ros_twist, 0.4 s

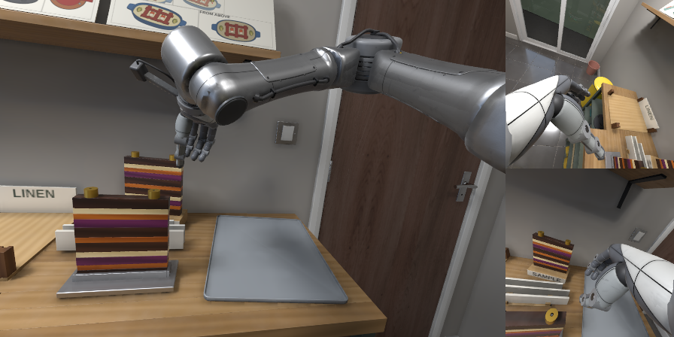R 661 -192 284, 34 3 -94, 54 -82 17, 39, tips 14 23 134, 25 78 135, 6 78 135, -11 79 132. L 575 229 371, 64 -49 -59, -36 -87 33, 104, tips 9 10 133, 25 -112 135, 7 -113 135, -11 -113 131. Base. Camera 195 89 386, 66 -72 -21, -72 -69 9

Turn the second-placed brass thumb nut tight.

finished: true
